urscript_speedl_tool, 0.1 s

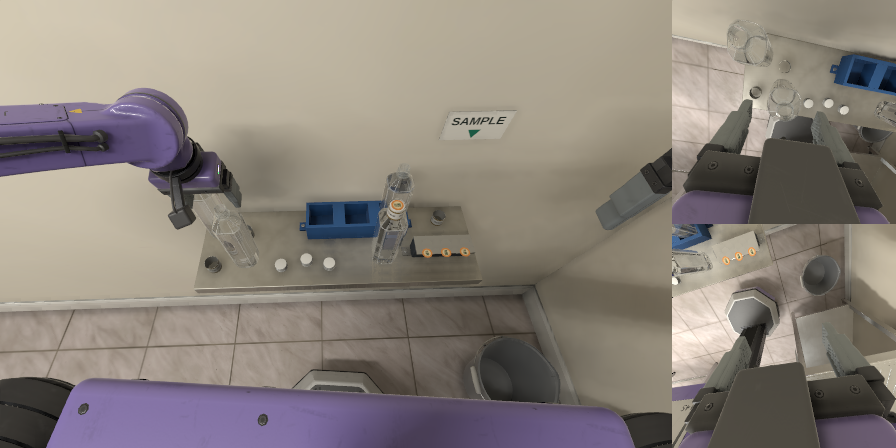R 378 304 196, 0 100 0, 100 0 -5, 94. L -227 456 333, -1 98 21, 100 0 4, 78. Base. Head 3 59. Camera 705, 0 85 52, 100 0 0

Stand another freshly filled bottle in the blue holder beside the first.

speedl(in_tool([0.000, 0.000, 0.000, 0.00, 0.00, 0.00]), a=5) # right
rq_move(0) # right
speedl(in_tool([-0.034, 0.012, 0.115, 0.02, -0.08, -0.08]), a=5) # left
rq_move(42) # left
set_base([0.000, 0.000, 0.00])
set_head([0.00, 0.00])
